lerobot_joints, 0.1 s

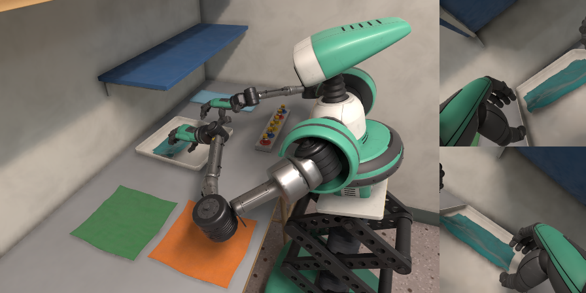R joints 69 55 -62 123 18 -63 68, 600 -130 99, 44 11 -89, 89 6 45, 49, tips 15 15 124, 21 79 125, 4 79 125, -12 80 122, -28 82 110. L joints 72 46 -65 121 14 -69 70, 600 76 101, 46 -11 -88, -88 7 -47, 49, tips 15 -15 124, 21 -79 126, 4 -79 125, -13 -80 122, -28 -82 110. Torso joints 151. Base. Camera -13 879 760, 41 -72 -56, -88 -46 -5
{"right_j1.pos": 69.4, "right_j2.pos": 54.8, "right_j3.pos": -61.7, "right_j4.pos": 123.1, "right_j5.pos": 18.2, "right_j6.pos": -63.3, "right_j7.pos": 68.2, "right_grip.pos": 51, "right_thumb_x.pos": 14.5, "right_thumb_y.pos": 14.8, "right_thumb_z.pos": 124.5, "right_index_x.pos": 21.0, "right_index_y.pos": 79.1, "right_index_z.pos": 125.4, "right_middle_x.pos": 3.8, "right_middle_y.pos": 79.3, "right_middle_z.pos": 125.4, "right_ring_x.pos": -12.5, "right_ring_y.pos": 79.8, "right_ring_z.pos": 121.7, "right_little_x.pos": -27.9, "right_little_y.pos": 81.8, "right_little_z.pos": 109.6, "left_j1.pos": 72.0, "left_j2.pos": 46.1, "left_j3.pos": -65.5, "left_j4.pos": 121.2, "left_j5.pos": 13.7, "left_j6.pos": -68.6, "left_j7.pos": 70.1, "left_grip.pos": 51, "left_thumb_x.pos": 14.6, "left_thumb_y.pos": -14.9, "left_thumb_z.pos": 124.4, "left_index_x.pos": 20.7, "left_index_y.pos": -79.1, "left_index_z.pos": 125.5, "left_middle_x.pos": 3.9, "left_middle_y.pos": -79.3, "left_middle_z.pos": 125.5, "left_ring_x.pos": -12.9, "left_ring_y.pos": -79.7, "left_ring_z.pos": 121.8, "left_little_x.pos": -27.9, "left_little_y.pos": -81.7, "left_little_z.pos": 109.6, "t1.pos": 151.3, "forward.pos": 0.0, "left.pos": 0.0, "turn_left.pos": 0.0}

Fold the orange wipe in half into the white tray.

{"right_j1.pos": 69.4, "right_j2.pos": 54.7, "right_j3.pos": -61.7, "right_j4.pos": 123.2, "right_j5.pos": 18.1, "right_j6.pos": -63.4, "right_j7.pos": 68.2, "right_grip.pos": 52, "right_thumb_x.pos": 14.6, "right_thumb_y.pos": 14.6, "right_thumb_z.pos": 124.5, "right_index_x.pos": 20.9, "right_index_y.pos": 79.8, "right_index_z.pos": 125.4, "right_middle_x.pos": 3.8, "right_middle_y.pos": 79.0, "right_middle_z.pos": 125.4, "right_ring_x.pos": -12.5, "right_ring_y.pos": 80.0, "right_ring_z.pos": 121.7, "right_little_x.pos": -27.8, "right_little_y.pos": 82.0, "right_little_z.pos": 109.6, "left_j1.pos": 72.0, "left_j2.pos": 46.3, "left_j3.pos": -65.4, "left_j4.pos": 121.4, "left_j5.pos": 13.7, "left_j6.pos": -68.5, "left_j7.pos": 70.2, "left_grip.pos": 51, "left_thumb_x.pos": 14.7, "left_thumb_y.pos": -14.7, "left_thumb_z.pos": 124.4, "left_index_x.pos": 20.6, "left_index_y.pos": -79.3, "left_index_z.pos": 125.6, "left_middle_x.pos": 4.0, "left_middle_y.pos": -79.0, "left_middle_z.pos": 125.5, "left_ring_x.pos": -12.9, "left_ring_y.pos": -79.9, "left_ring_z.pos": 121.8, "left_little_x.pos": -27.9, "left_little_y.pos": -81.9, "left_little_z.pos": 109.5, "t1.pos": 151.4, "forward.pos": -13.7, "left.pos": 26.7, "turn_left.pos": 0.4}
